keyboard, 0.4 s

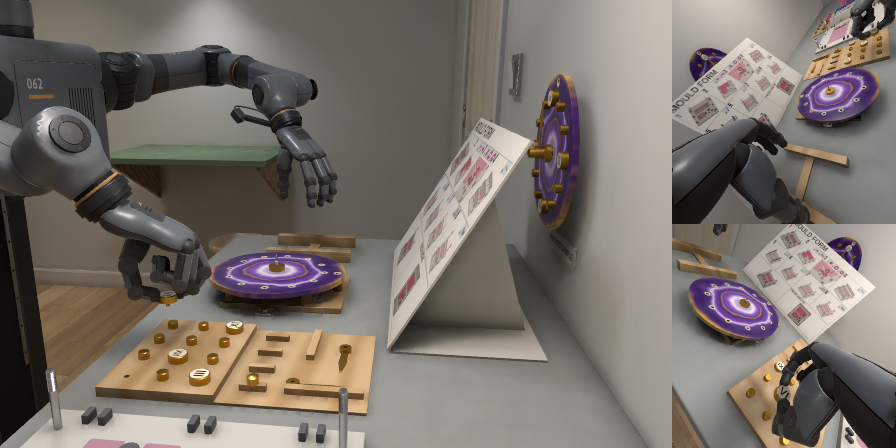R -206 262 641, 0 100 -1, 98 0 18, 8, tips 17 29 108, 25 61 110, 6 45 64, -14 42 57. L -71 213 1062, -1 100 0, -68 0 74, 82, tips 17 3 124, 28 -96 124, 6 -96 125, -17 -96 121. Base. Camera 313, 0 25 97, 100 0 0

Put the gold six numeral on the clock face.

R> d8 r4 w36 e1 x8
